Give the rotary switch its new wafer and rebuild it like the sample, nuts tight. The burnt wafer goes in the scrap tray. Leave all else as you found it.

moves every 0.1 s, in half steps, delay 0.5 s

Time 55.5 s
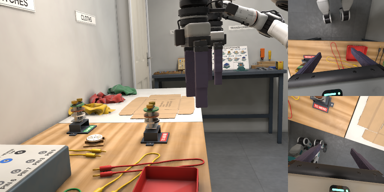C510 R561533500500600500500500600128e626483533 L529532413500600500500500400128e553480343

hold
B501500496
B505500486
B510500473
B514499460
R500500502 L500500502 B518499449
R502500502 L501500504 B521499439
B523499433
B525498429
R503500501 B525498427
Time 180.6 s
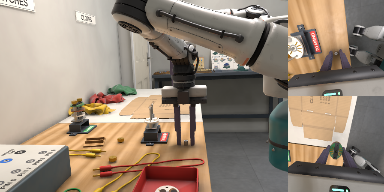C510 R535539532500600500598500483049e610477531 L527573451500600500598500480027e498480387

hold
L500488500
L500478500
L500470500
L498462501
L491446505
L482432509e510470484
L470424514500498500500
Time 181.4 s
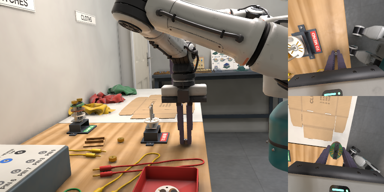C510 R535539532500600500598500483049e610477531 L527571451500600500598500480010e498479387

L461422521
L450430527500498500500
L441440532
L430458535498498501500
L426476535
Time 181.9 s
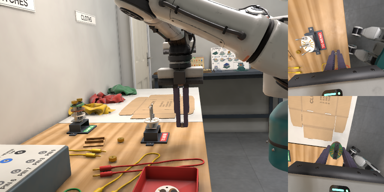C510 R535539532500600500598500483049e610477531 L524557453500600500598500480010e500474384

L441502529501498502500
L464518519
L485518510
L495508504
hold
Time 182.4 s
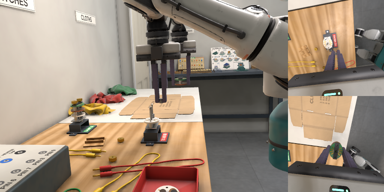C510 R535539532500600500598500483049e610477531 L508540461501600499598499482010e502472386

hold
L502502499
L502504499
L499508498
L500514500
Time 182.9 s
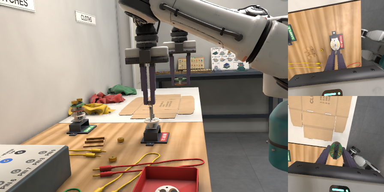C510 R535539532500600500598500483049e610477531 L501543465500600500598500482010e501475390

L500524500
L500532500e498506501
L500536500
L501538502
L500538500
L499530498
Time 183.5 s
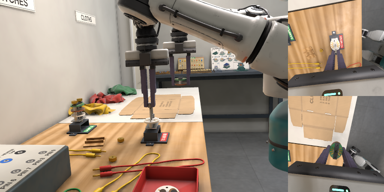C510 R535539532500600500598500483049e610477531 L501546465500600500598500482010e501476389

L500516500
hold
hold
L500502500500500500518
hold
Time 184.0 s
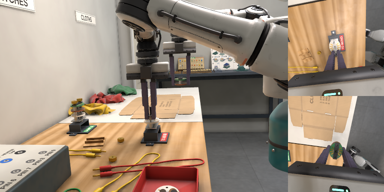C510 R535539532500600500598500483049e610477531 L501556465500600500598500482010e500479390

hold
hold
hold
L502486499
L500466500
R493500485 L500444500
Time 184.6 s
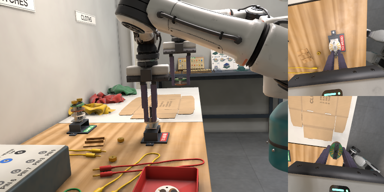C510 R535539532500600500598500483049e610477531 L501557465500600500598500482025e499480390

R481500464 L500428500
R467500439 L488438484500496500500
R457500419 L472464461500490500503
R452500408 L459496441500486500500
R451498406e446484461 L453522430499484498500e482506438
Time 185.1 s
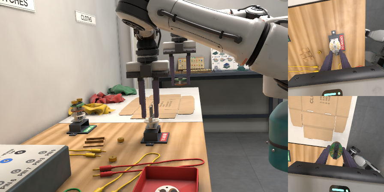C510 R535539532500600500598500482049e610477531 L501552465500600500598500482028e500478390

R452498408 L451540432499484498500e482512438
R452498408 L454548435500482500500
R451500406 L455552436498482501500
R451500406 L455552436498484501500
R452500408 L456552438500484500503
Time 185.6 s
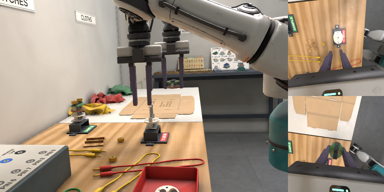C510 R524539512500600500598500483049e600475525 L494542455500600500600500490031e499474382

R452500408 L459550441500484500500
R459510423 L466542450500486500500
R471524447 L473532463500490500500
R485528471e485508481 L485518478498494501500
R495524491 L494506492
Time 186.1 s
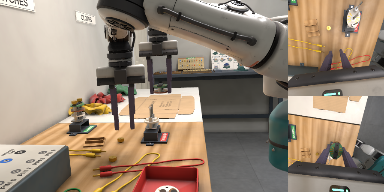C510 R510539486501600500598499483049e583473511 L481556437500600500600500507031e494480365

R500514500 L499500498500500500500
hold
hold
hold
R501502502 L501514502
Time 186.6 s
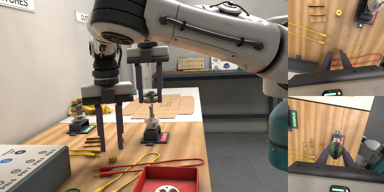C510 R502543470500600500598500483049e572476498 L474565427500600500599500517034e493485355

L501530502
R500508500 L500536500
R500512500 L500530500500500500466e498506504
R500518500 L501518502
R500522500
R500526500 L500500500
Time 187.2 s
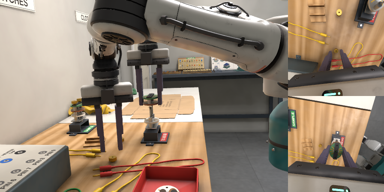C510 R502545470500600500598500483049e572477499 L474567427500600500599500516034e492487355

R500526500
R500524500
R502520499
R500512500
hold
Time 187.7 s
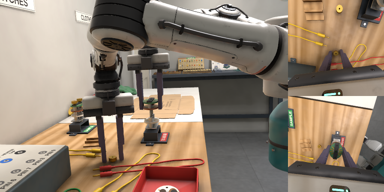C510 R502549470500600500598500482049e572479499 L474572427500600500599500516024e492488356

R500500500
hold
R500500500500500500517
hold
hold
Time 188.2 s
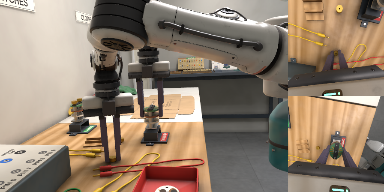C510 R502555470500600500598500483049e571481500 L474572427500600500599500516018e492488356

hold
R500498500
R500482500
R500462500
R500446500
R502438503500500500507 L500498500500498500500
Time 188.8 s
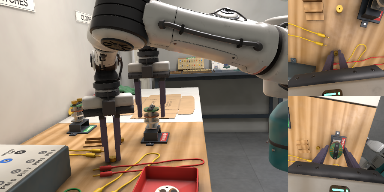C510 R502555470500600500598500482066e571481500 L474572427500600500599500516018e492488356

R515446529 L500490500500488500500
R529462556500500500517 L500478500500478500500
R540480576e547482552 L501468502500468500500
R545494586500500500513e553488560 L502462503500456500500
R548500590e556494561 L509450518500434500500
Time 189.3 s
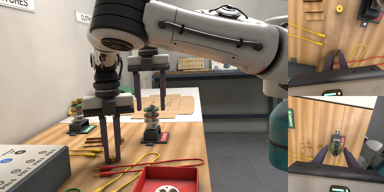C510 R502547470500600500598500482066e572478499 L474572427500600500599500516018e492488356

R548502590500500497510 L520442535498412501500
R546500591 L532444554498402501500
R546500591500500500510 L536448566500398500500e519454559
R546500591500500500500 L540450570500396500500e524452565
R546500591502500499510 L541450572500394500500e526456566
